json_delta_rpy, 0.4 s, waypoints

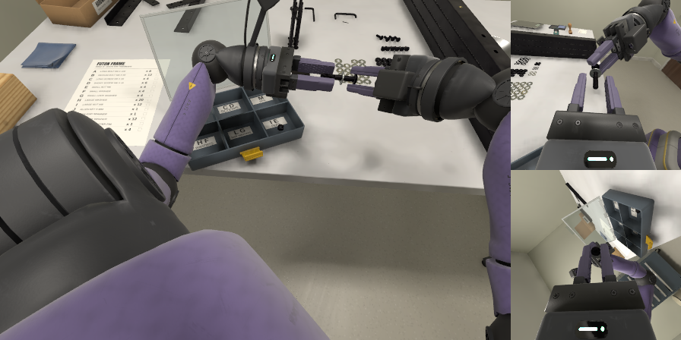R 426 193 166, 6 90 -43, -44 -36 -82, 14. L 398 232 163, 63 -77 -1, -77 -63 0, 28. Camera 110 56 404, 34 41 -85, 76 -65 0

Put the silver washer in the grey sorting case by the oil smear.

{"right": {"position": {"x": 0.1, "y": -0.1, "z": 0.0}, "grip": 0.00}, "left": {"position": {"x": 10.1, "y": -13.8, "z": -0.3}, "rotation": {"roll": -0.4, "pitch": -0.2, "yaw": 0.4}}}
